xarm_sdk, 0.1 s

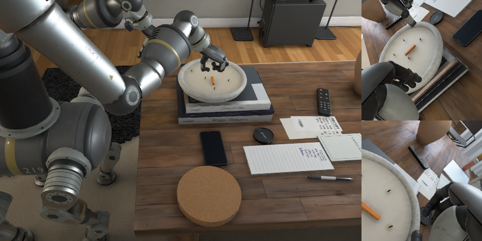R 632 116 659, -1 -1 -100, 100 1 -1, 13, tips 15 22 91, 14 57 91, 5 37 62, -8 34 55, -17 33 50. L 432 178 679, -21 0 -98, -98 0 21, 81, tips 13 10 103, 18 -89 104, 3 -89 105, -11 -90 102, -24 -88 86. Camera 504 -679 1205, 2 72 -69, 100 -2 0
right.set_servo_cartesian([632.2, 115.7, 659.4, -179.3, 0.3, 90.7])
right.set_gripper_position(136)
right.move_thumb(14.6, 21.5, 90.7)
right.move_index(14.4, 57.0, 91.3)
right.move_middle(5.5, 36.9, 62.0)
right.move_ring(-8.3, 33.6, 55.3)
right.move_little(-17.4, 32.9, 49.9)
left.set_servo_cartesian([431.7, 177.7, 679.0, 167.8, -0.2, -90.0])
left.set_gripper_position(850)
left.move_thumb(12.6, 10.3, 103.3)
left.move_index(17.8, -89.0, 104.3)
left.move_middle(3.4, -89.5, 105.3)
left.move_ring(-10.6, -90.1, 102.1)
left.move_little(-23.6, -87.9, 85.7)

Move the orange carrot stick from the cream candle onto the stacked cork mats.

right.set_servo_cartesian([640.2, 154.5, 633.4, -179.6, 0.4, 90.5])
right.move_thumb(14.8, 21.7, 90.7)
right.move_index(14.2, 57.3, 90.6)
right.move_middle(5.5, 36.9, 61.9)
right.move_ring(-8.3, 33.6, 55.8)
right.move_little(-17.8, 32.9, 50.6)
left.set_servo_cartesian([431.7, 177.7, 678.8, 167.7, -0.2, -90.0])
